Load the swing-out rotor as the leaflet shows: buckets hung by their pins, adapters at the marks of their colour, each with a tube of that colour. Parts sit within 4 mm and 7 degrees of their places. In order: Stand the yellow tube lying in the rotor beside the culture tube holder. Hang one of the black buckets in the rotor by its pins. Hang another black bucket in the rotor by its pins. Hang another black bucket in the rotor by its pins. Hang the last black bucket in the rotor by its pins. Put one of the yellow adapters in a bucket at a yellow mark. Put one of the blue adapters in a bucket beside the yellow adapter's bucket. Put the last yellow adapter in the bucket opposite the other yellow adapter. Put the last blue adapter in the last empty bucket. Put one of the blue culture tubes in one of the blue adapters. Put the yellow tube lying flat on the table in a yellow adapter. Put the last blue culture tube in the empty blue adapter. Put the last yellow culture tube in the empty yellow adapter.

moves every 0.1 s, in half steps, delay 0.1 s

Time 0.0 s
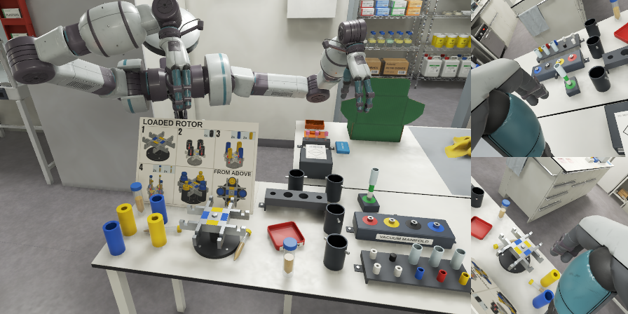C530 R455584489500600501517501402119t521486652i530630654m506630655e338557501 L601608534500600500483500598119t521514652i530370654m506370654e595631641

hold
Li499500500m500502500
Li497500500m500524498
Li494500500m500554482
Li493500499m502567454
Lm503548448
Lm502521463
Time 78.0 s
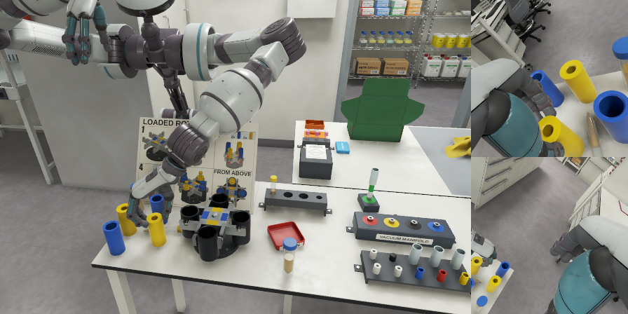C530 R398548480500600501485501401119t521486652i530630654m506630655e297535525 L434651431499600501596501528035t521470653i530414654m506414654e532549507

L518396493500492500500e509440527
L531392486500486500500e516444532
L547404478501484498500e520458533
L571436466501484498500e526476532
L591466456500484500500
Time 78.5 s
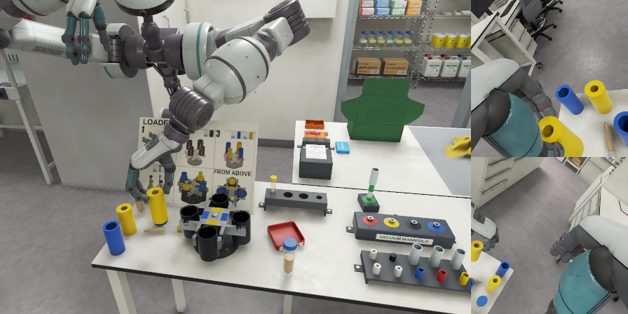C530 R398548480500600501485501401119t521486652i530630654m506630655e296535525 L440626428499600500593501536035t521470653i530414655m506414654e535536514

L602488452500486500500
L603496451498486499500
L593500458500488497500
L578500464500488497500
L556498473498492499500
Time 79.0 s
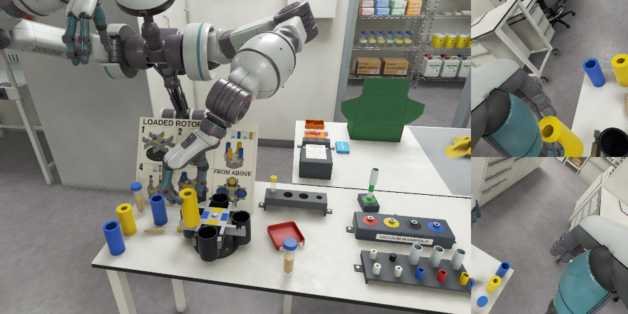C530 R398548480500600501485501401119t521486652i530630654m506630655e296535525 L464622416499600500588500548035t521470653i530414655m506414654e543539520

L539500482498494499500
L519500492
hold
L500498500
hold
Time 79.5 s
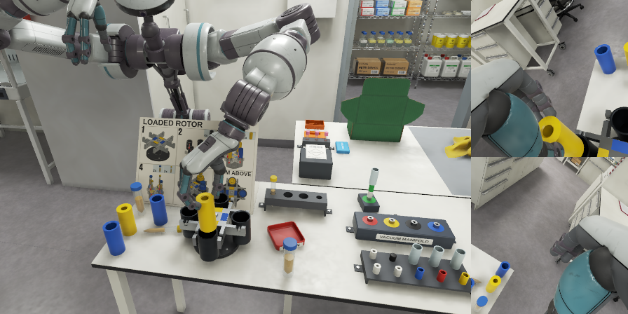C530 R398548480500600501485501401119t521486652i530630654m506630655e296535525 L473622412500600500586500552035t521470653i530414655m506414654e545541521

hold
hold
hold
hold
hold
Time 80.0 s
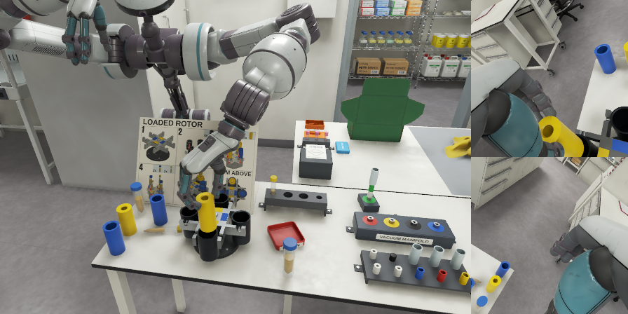C530 R398548480500600501485501401119t521486652i530630654m506630655e296535525 L473621412500600500586500552035t521470653i530414655m506414654e545541521

hold
Lt502480495
hold
hold
hold
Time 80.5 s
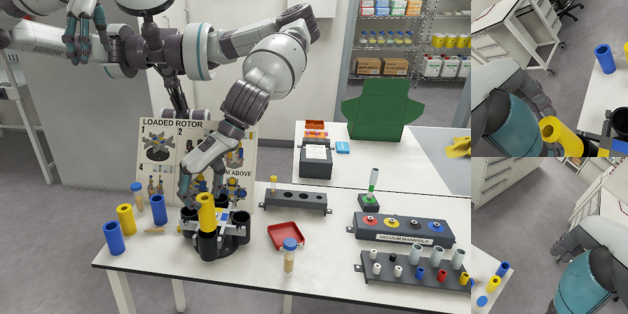C530 R398548480500600501485501401119t521486652i530630654m506630655e296535525 L473621412500600500586500552035t521470653i530414655m506414654e545541521

L498510499500500503500
L497520500501500506500
L499528502
L500526500
L500528500m500506499
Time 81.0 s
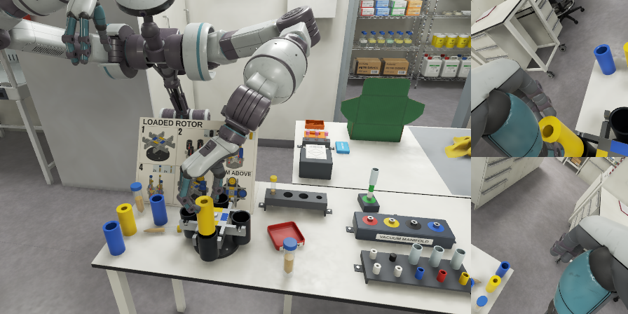C530 R398548480500600501485501401119t521486652i530630654m506630655e296535525 L473625412498600500586502552035t521470653i530414655m506414654e545543520

L500532500
L499544502
L502558501e497520490
L502564501e497522490
L502562501e497524490
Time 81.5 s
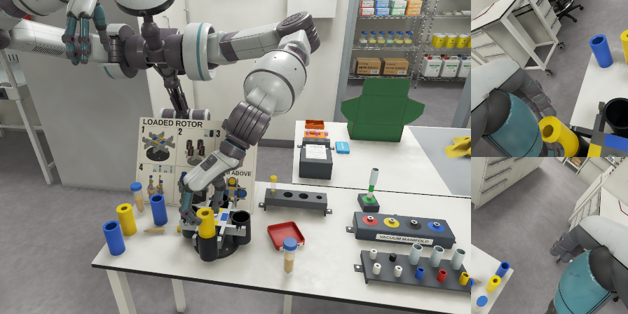C530 R398548480500600501485501401119t521486652i530630654m506630655e296535525 L473635412498600500586502552035t521470653i530414655m506414654e545548518

L499548502e499520494
L500530503e499514494
L500510500
hold
hold
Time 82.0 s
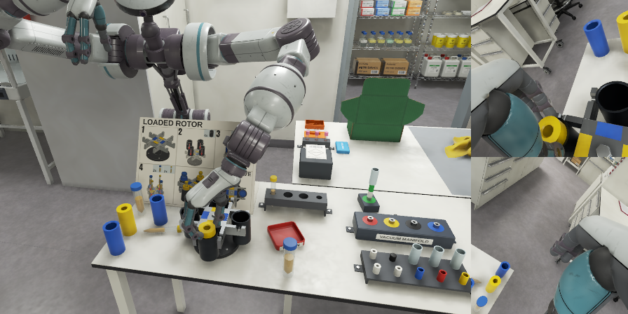C530 R398548480500600501485501401119t521486652i530630654m506630655e296535525 L473645412497600500586502552035t521470653i530414655m506414654e544552517

hold
hold
hold
hold
hold
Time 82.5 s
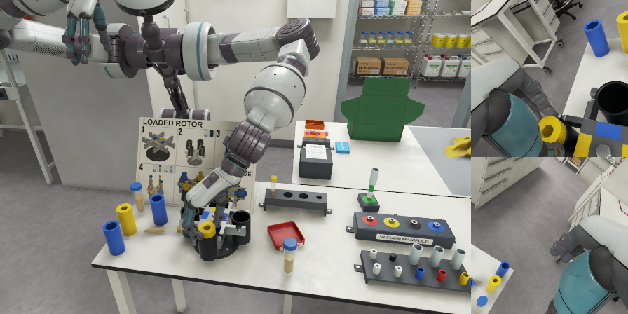C530 R398548480500600501485501401119t521486652i530630654m506630655e296535525 L473646412498600500586502552035t521470653i530414655m506414654e544552517

Lt502483496i500512497m500505498
Lt501493499i500505499m500502499
L500502500t500501500i500499500m500499500
hold
Li500499500m500499500
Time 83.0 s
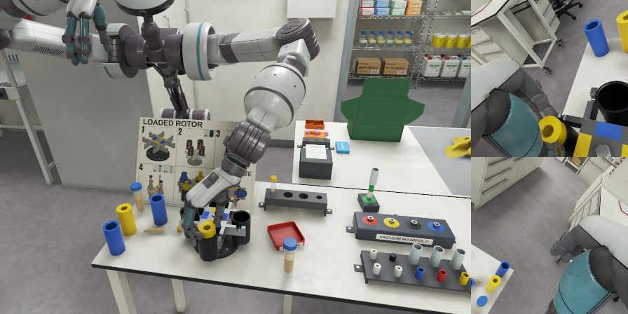C530 R398548480500600501485501401119t521486652i530630654m506630655e296535525 L473646412498600500586502552037t522471653i530413655m505414654e544552517

Lt500501500m500499500
Lt500502500i500498500m500497500
Lt500504500i500496500m500495500
Lm500495501
Lt500502500m500497500
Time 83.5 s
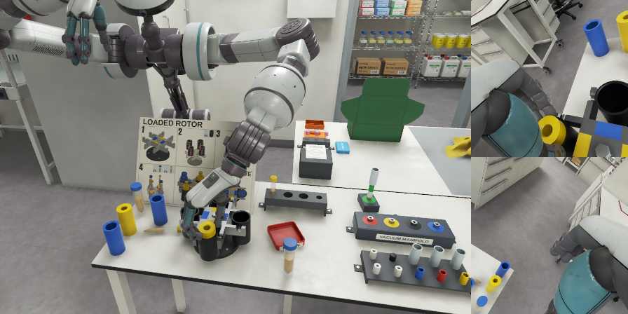C530 R398548480500600501485501401119t521486652i530630654m506630655e296535525 L473646412498600500586502552043t521474653i530410655m505410654e544552517

L500498500m500499500
L500474500t500503500i500497500m500497500
L496448502
L472444524500506500500t500503500
L444462553500510500500
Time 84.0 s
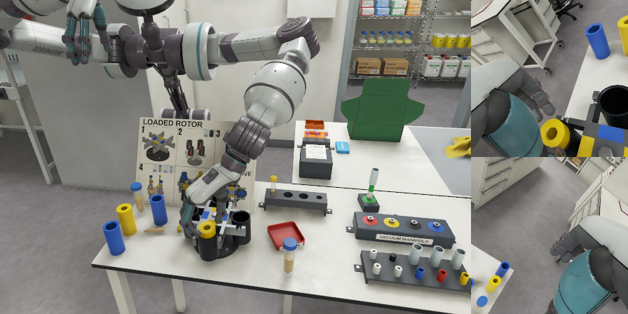C530 R398548480500600501485501401119t521486652i530630654m506630655e296535525 L472639412497600500586502552052t521478653i530406655m505405655e545548518

L423484572501514498500
L416494577501514498500
L413498577500514500500e489468501
L415500578500514500500
R500500500 L415498578500514500500
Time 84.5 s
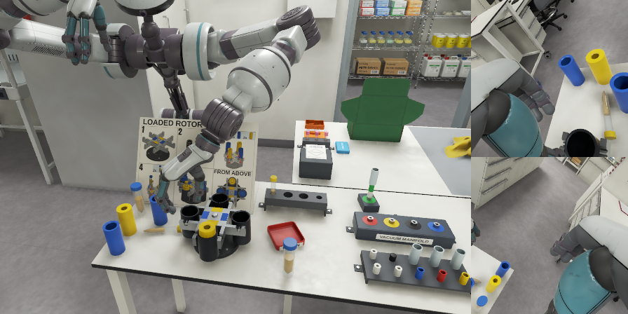C530 R398548480500600501485501401119t521486652i530630654m506630655e296535525 L455636429498600500591502542053t521479653i530405655m505405655e545542520

L415500578501514498500
L423510572501514498500
L433526562501512498500
L453536542502510501500
L472536524502508501500
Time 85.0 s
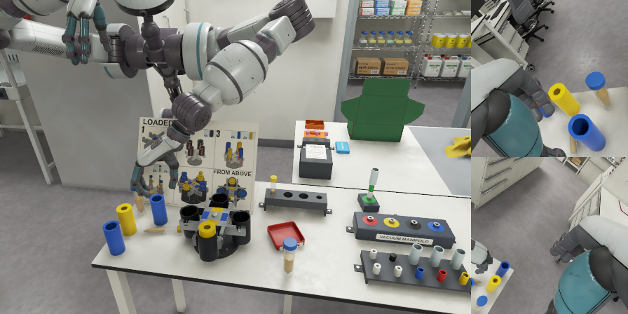C530 R398548480500600501485501401119t521486652i530630654m506630655e296535525 L435638448500600500595500531053t521479653i530405655m505405655e538535518

L490526510
hold
hold
hold
hold
